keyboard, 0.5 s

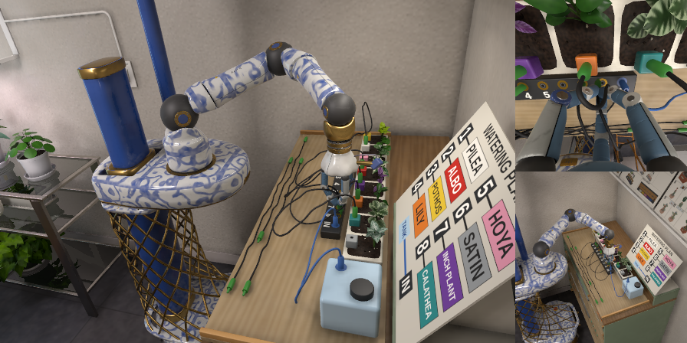R 152 574 808, -1 100 -3, -76 -2 -64, 0, tips 0 -12 146, 4 1 145, -7 5 148. Base. Camera 661, -6 50 87, 99 11 0

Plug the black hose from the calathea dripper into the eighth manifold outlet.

> r9 x1
